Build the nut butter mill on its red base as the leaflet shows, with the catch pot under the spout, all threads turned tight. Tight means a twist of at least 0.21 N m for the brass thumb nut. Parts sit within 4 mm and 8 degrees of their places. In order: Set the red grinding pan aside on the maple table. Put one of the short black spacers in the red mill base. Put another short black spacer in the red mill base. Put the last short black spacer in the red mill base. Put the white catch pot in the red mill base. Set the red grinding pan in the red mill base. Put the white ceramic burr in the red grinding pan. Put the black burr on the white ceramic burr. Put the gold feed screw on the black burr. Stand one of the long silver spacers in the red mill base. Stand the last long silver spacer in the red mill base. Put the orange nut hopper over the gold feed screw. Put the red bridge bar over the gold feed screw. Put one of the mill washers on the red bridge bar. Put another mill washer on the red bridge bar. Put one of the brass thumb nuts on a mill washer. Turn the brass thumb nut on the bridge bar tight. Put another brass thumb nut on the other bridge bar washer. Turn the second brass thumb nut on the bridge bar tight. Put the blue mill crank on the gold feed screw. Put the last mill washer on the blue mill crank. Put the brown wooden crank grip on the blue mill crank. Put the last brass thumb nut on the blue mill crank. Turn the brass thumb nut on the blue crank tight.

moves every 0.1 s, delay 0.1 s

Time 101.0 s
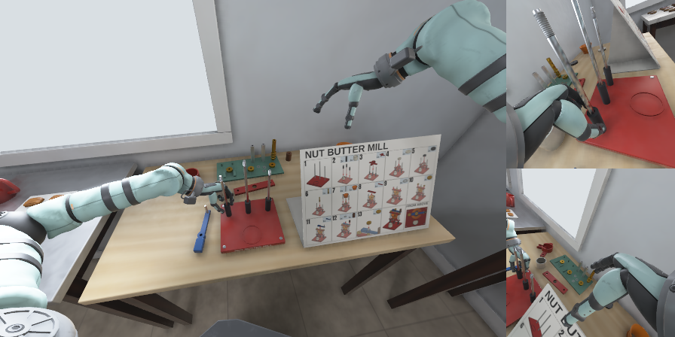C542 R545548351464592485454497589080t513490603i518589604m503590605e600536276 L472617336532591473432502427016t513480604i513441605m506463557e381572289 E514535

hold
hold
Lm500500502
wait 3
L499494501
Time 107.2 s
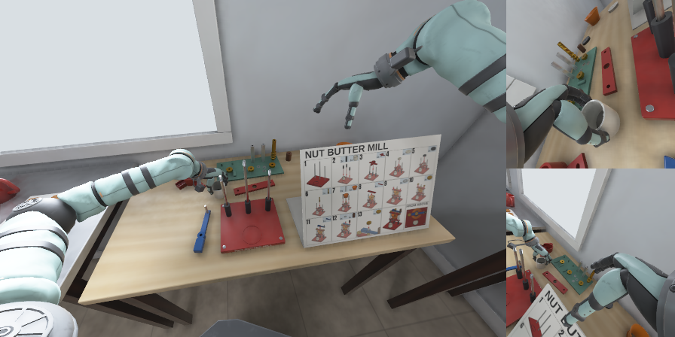C542 R545548351464592485454497589080t513490603i518589604m503590605e600536276 L459624363499600500433500426050t512492604i520430605m505429605e389573297 E514535

Lm500505500
Lt501494500i500502500m500501500
Lt500487500i500505500m500502500
L500497499t500483499i500507500m500504499
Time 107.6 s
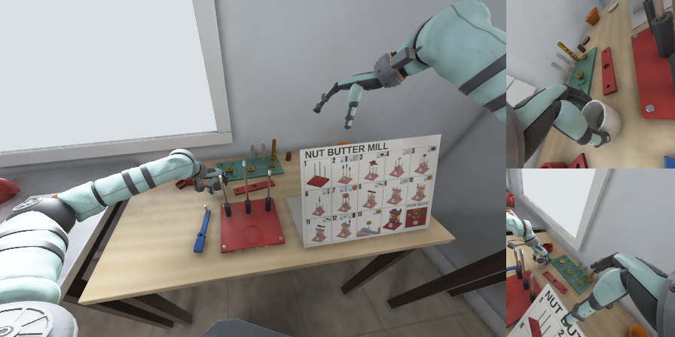C542 R545548351464592485454497589080t513490603i518589604m503590605e600536276 L459624363499600500433500426050t513493604i520430605m505432605e389573297 E514535

L500492499m500506499
L501486499i499509499m500507498
L501482498
L501482498
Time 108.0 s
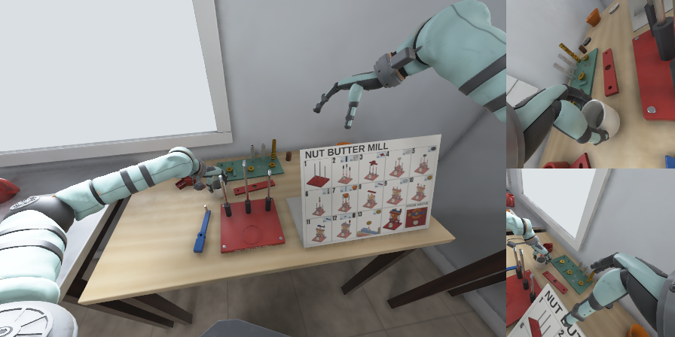C542 R545548351464592485454497589080t513490603i518589604m503590605e600536276 L460621363499600500433500426047t512490605i521430605m505431605e388572298 E514535

L500488499
hold
hold
hold
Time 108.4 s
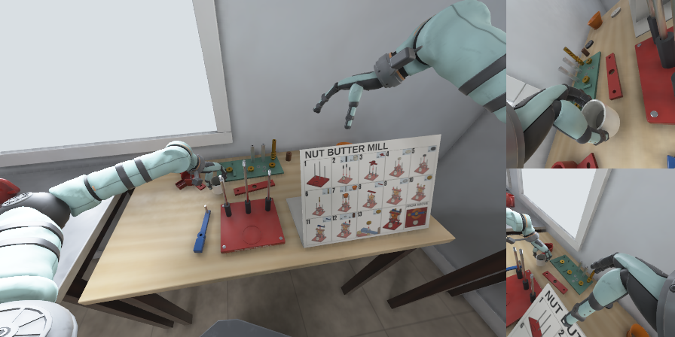C542 R545548351464592485454497589080t513490603i518589604m503590605e600536276 L459617363499600500433500426047t512491605i520431605m505432605e388570298 E514535

L502488496500501500500
L505477493500502500500
L507466490500502500500
L508458488500503500500
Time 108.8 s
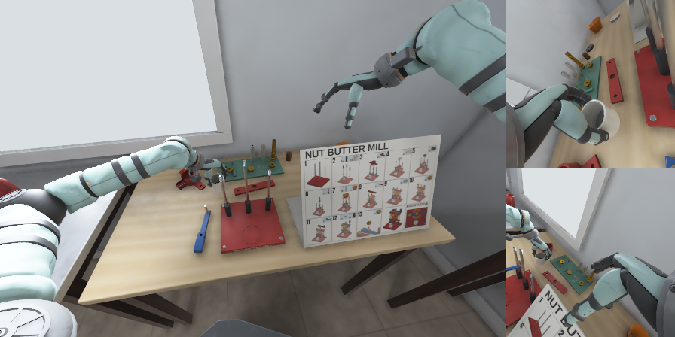C542 R545548351464592485454497589080t513490603i518589604m503590605e600536276 L461611361499600500432500427047t512491605i520431605m505432605e388567298 E514535

L509451487500504500500
L510448486499504500500
L510447485499503500500
L511447484499503500500
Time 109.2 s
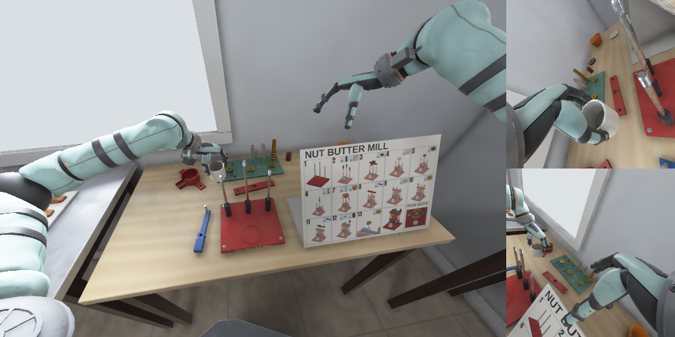C542 R545548351464592485454497589080t513490603i518589604m503590605e600536276 L465590356499600500428500430047t512491605i520431605m505432605e387557299 E514535

L512447483499504500500
L515449480499504499500
L517452476500504499500
L519456472500504500500
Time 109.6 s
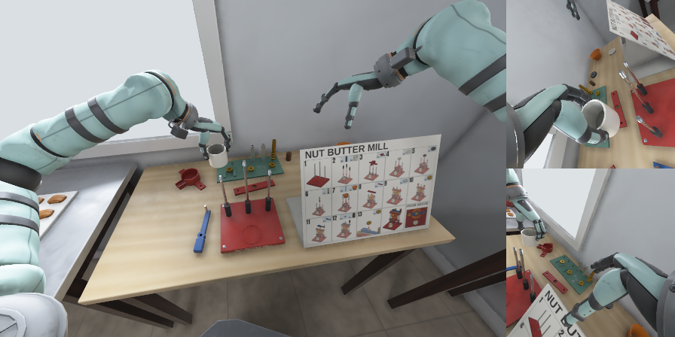C542 R545548351464592485454497589080t513490603i518589604m503590605e600536276 L470568348500600499425499434047t512491605i520431605m505432605e389546301 E514535

L522461468499504500500
L525468465499504500500
L526489464499505500500
L524512466499505500500
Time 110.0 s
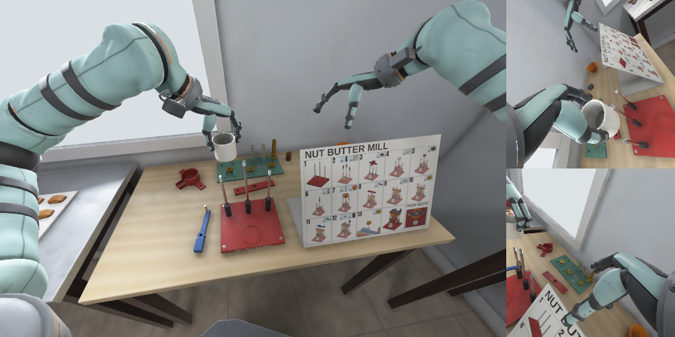C542 R545548351464592485454497589080t513490603i518589604m503590605e600536276 L480554334500600499421499439047t512491605i520431605m505432605e394537304 E514535

L517533475499505499500
L511546484499505499500
L507551488499504500500e501534505
L506551489500504500500
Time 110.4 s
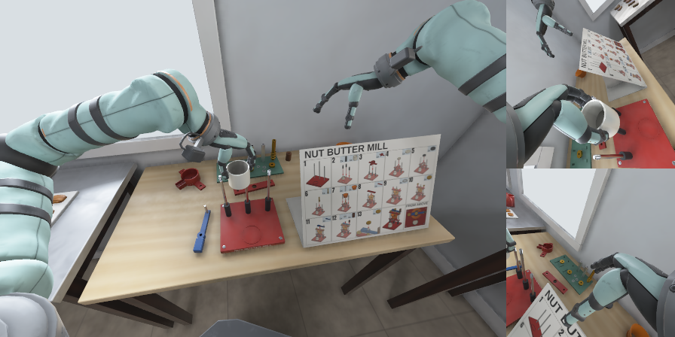C542 R545548351464592485454497589080t513490603i518589604m503590605e600536276 L487570325499600498416498445047t512491605i520431605m505432605e396542307 E514535

L506551490500504499500
L507551490499503500500
L507551489499503500500
L506550489500504500500
